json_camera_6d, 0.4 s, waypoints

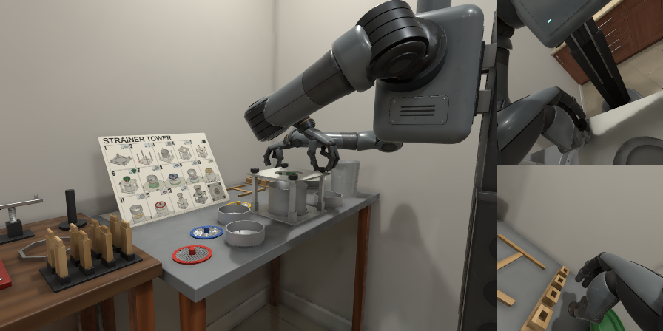R 114 -3 1375, -16 93 33, -69 -34 64, 38, tips 16 20 123, 26 74 125, 6 74 125, -13 40 66. L 247 4 964, 2 99 12, -87 -5 49, 22, tips 18 -28 123, 25 -67 124, 6 -67 125, -14 -43 56. Base. Camera 312, 0 -99 -15
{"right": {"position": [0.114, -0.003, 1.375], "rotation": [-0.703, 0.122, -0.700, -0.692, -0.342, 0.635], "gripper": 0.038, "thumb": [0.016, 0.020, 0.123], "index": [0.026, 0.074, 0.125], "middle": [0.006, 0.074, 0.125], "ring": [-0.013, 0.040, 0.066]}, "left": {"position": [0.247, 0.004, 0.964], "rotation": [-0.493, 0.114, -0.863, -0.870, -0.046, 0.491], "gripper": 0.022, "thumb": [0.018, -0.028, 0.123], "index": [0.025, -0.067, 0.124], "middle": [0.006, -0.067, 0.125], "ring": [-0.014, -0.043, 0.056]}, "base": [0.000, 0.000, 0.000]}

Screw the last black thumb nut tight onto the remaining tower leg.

{"right": {"position": [0.114, -0.004, 1.374], "rotation": [-0.703, 0.122, -0.701, -0.692, -0.342, 0.635], "gripper": 0.037, "thumb": [0.016, 0.019, 0.123], "index": [0.026, 0.074, 0.125], "middle": [0.006, 0.074, 0.125], "ring": [-0.013, 0.040, 0.066]}, "left": {"position": [0.248, 0.001, 0.963], "rotation": [-0.509, 0.115, -0.853, -0.861, -0.059, 0.505], "gripper": 0.007, "thumb": [0.018, -0.036, 0.121], "index": [0.025, -0.063, 0.124], "middle": [0.006, -0.063, 0.123], "ring": [-0.013, -0.043, 0.056]}, "base": [0.000, 0.000, 0.000]}
